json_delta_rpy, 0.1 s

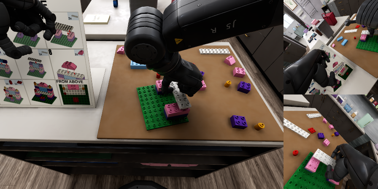R 429 -93 63, 0 0 -100, 24 -97 0, 16, tips 17 25 107, 17 67 108, 6 45 63, -10 43 55, -22 42 50. L 410 222 221, 0 0 -100, -94 34 0, 21, tips 16 -22 107, 17 -72 108, 7 -44 74, -10 -41 66, -21 -39 59. Base. Head 2 42. Camera 169 4 387, 60 2 -80, 3 -100 -1

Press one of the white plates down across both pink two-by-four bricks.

{"right": {"grip": 0.01}, "left": {"position": {"x": -0.5, "y": 0.1, "z": 0.2}}}
